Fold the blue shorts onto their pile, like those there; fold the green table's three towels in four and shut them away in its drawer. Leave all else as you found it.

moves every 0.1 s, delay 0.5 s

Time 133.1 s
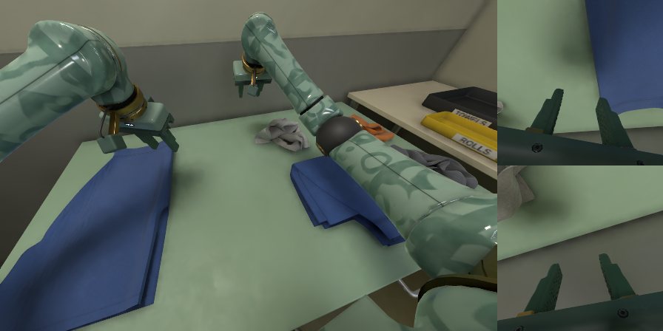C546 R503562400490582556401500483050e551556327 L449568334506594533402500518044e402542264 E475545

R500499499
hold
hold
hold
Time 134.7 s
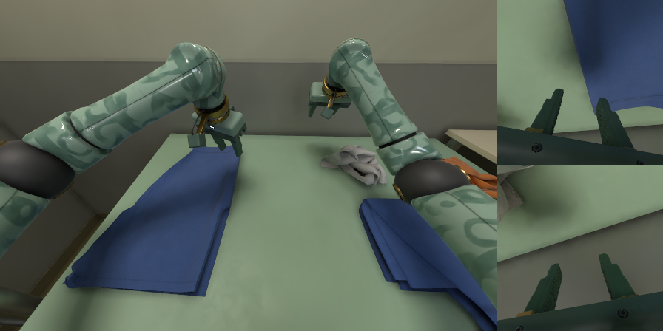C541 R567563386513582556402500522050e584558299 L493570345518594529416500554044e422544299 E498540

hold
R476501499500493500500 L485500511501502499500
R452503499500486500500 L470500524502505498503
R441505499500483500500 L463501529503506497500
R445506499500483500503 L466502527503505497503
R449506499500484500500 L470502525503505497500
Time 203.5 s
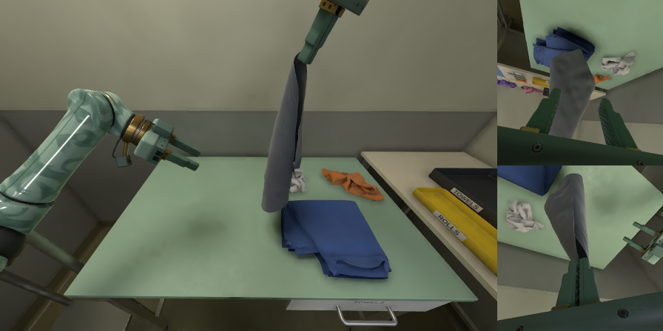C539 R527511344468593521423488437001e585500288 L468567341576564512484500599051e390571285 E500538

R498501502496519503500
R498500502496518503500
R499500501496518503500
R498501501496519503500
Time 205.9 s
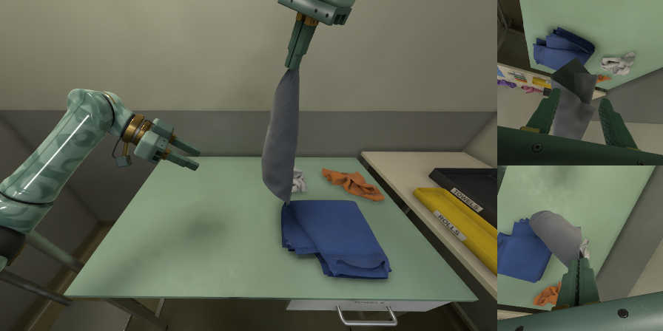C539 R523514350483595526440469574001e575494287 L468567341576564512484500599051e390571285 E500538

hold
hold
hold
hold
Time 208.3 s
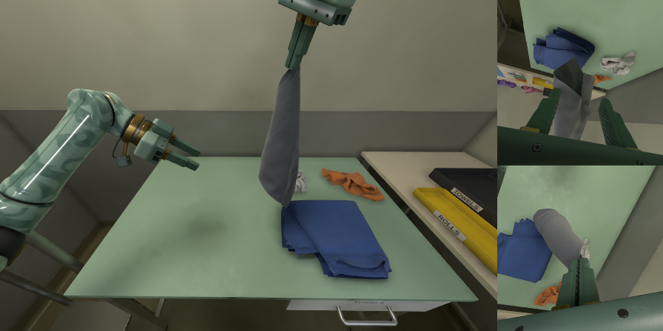C539 R523514350483595526440469574001e575494287 L468567341576564512484500599051e390571285 E500538

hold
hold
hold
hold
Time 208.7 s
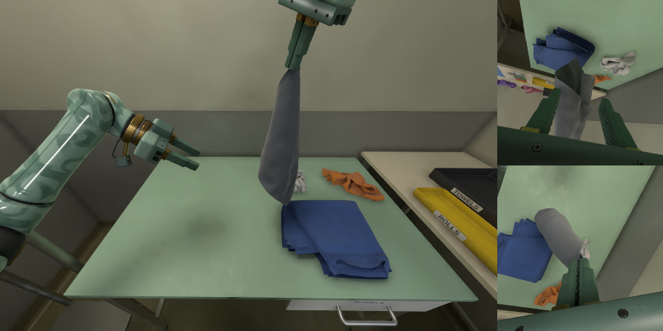C539 R523514350483595526440469574001e575494287 L468567341576564512484500599051e390571285 E500538

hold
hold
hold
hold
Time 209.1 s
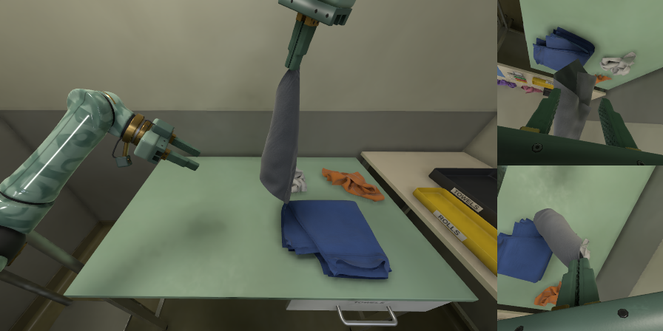C539 R523514350483595526440469574001e575494287 L468567341576564512484500599051e390571285 E500538

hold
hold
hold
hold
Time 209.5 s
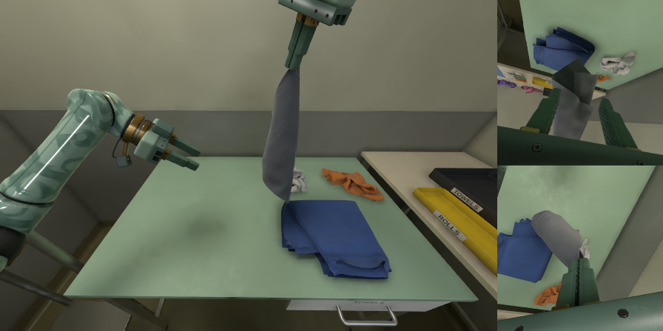C539 R523514350483595526440469574001e575494287 L468567341576564512484500599051e390571285 E500538

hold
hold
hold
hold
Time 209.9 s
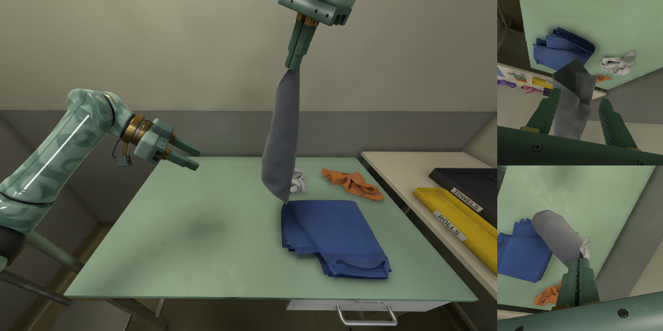C539 R523514350483595526440469574001e575494287 L468567341576564512484500599051e390571285 E500538

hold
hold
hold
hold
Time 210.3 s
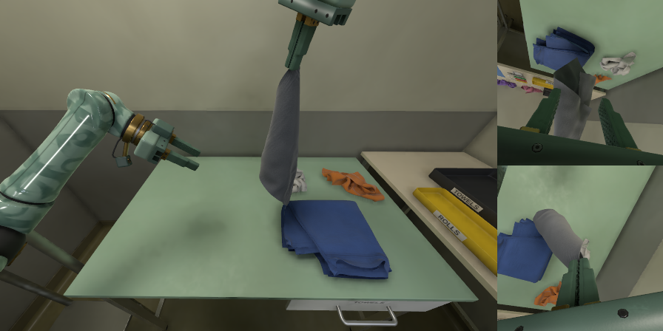C539 R523514350483595526440469574001e575494287 L468567341576564512484500599051e390571285 E500538

L507507498502497497500
L514514496503495493500
L516517495504494490500
L516517496504493490500
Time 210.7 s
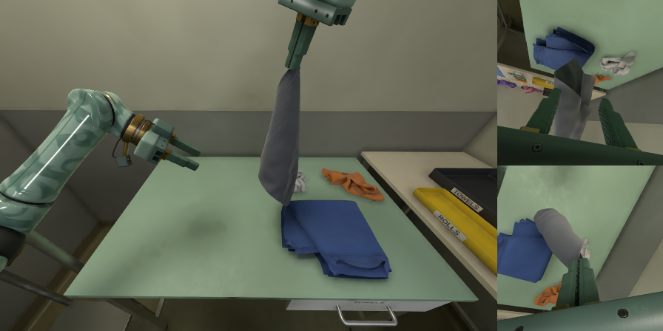C539 R523514350483595526440469574001e575494287 L468567341576564512484500599051e390571285 E500538

L516517496504492490500
L517516496504493490500
L517516495505493490500
L516516495504493491503e515533478
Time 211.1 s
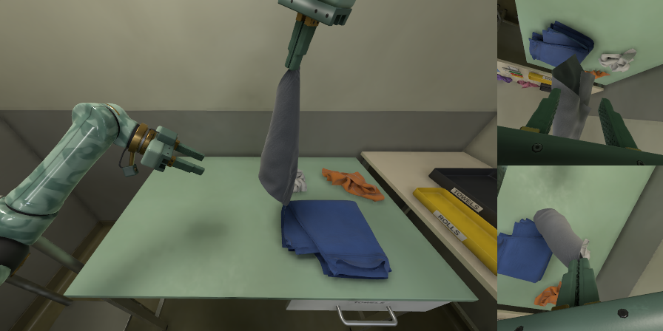C539 R523514350483595526440469574001e575494287 L472572340580557519478499598051e390579281 E500538

L516517496504493491500e517532477
L516517496504493490500e519531476
L516517495504493490500e521530474
L516516495504493490500
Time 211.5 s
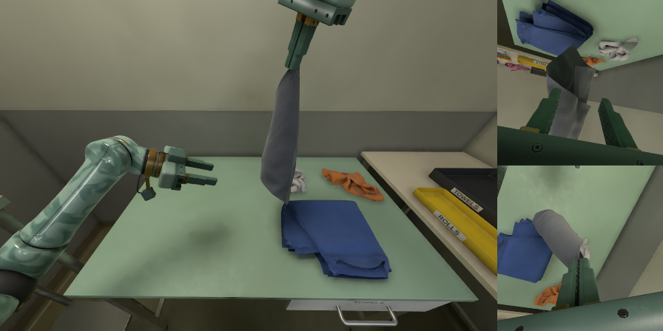C539 R523514350483595526440469574001e575494287 L479579338585543531467497594051e393592272 E500538

L517516496504493491500
L517517496504493491500
L516517496504493490500
L514516496504493491500
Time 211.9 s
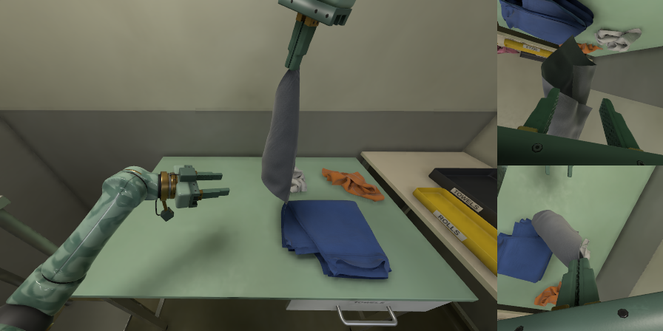C539 R523514350483595526440469574001e575494287 L485585337586531540458497591054e399602265 E500538

L509510497503495495500
L503503498501498498500
hold
hold
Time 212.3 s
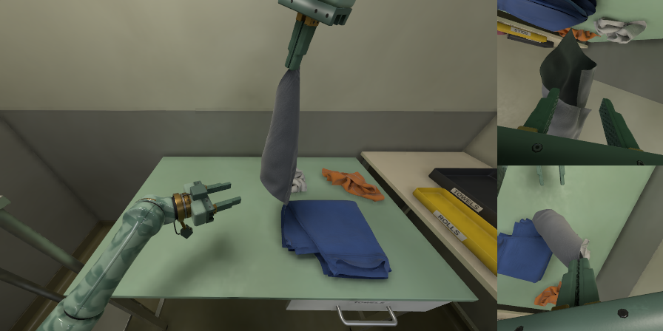C539 R523514350483595526440469574001e575494287 L492594335584514552448499585054e412615250 E500538

hold
hold
hold
L500500500
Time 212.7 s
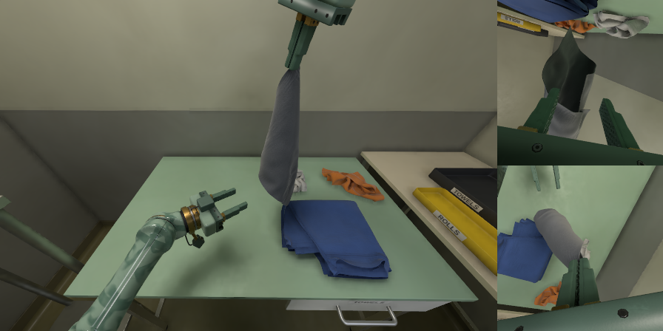C539 R523514350483595526440469574001e575494287 L494596335582509556444500583054e417618245 E500538

hold
hold
hold
hold
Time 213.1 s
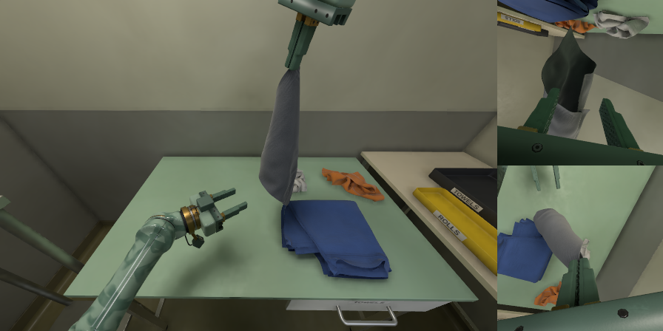C539 R523514350483595526440469574001e575494287 L494596335583509556444500583054e417618245 E500538

hold
hold
hold
hold
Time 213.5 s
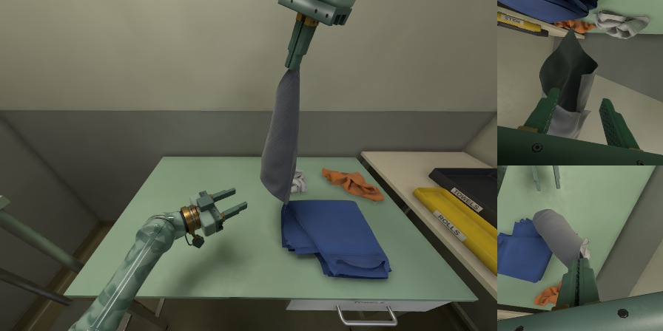C539 R523514350483595526440469574001e575494287 L494596335583509556444500583054e417618245 E500538

hold
hold
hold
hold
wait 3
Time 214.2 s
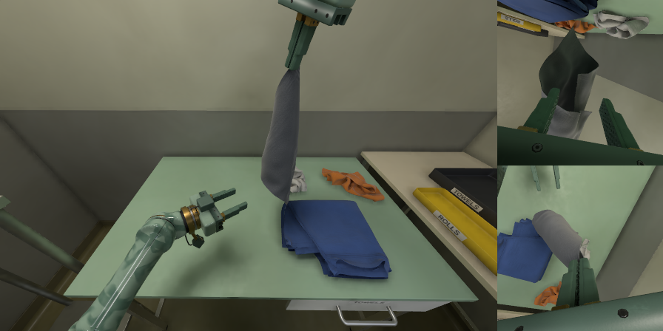C539 R523514350483595526440469574001e575494287 L494596335583509556444500583054e417618245 E500538

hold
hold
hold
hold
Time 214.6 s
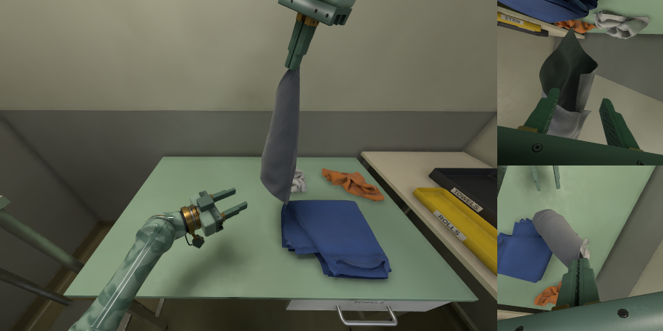C539 R523514350483595526440469574001e575494287 L494596335583509556444500583054e417618245 E500538

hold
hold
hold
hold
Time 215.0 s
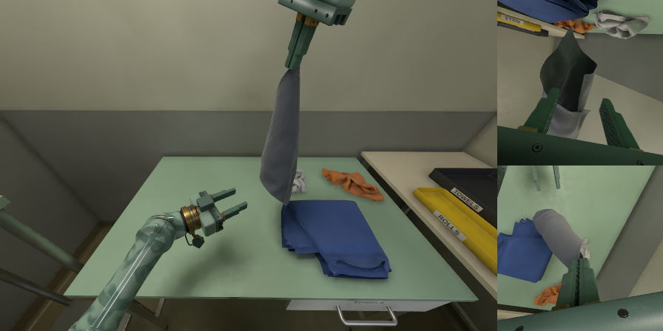C539 R523514350483595526440469574001e575494287 L494596335583509556444500583054e417618245 E500538

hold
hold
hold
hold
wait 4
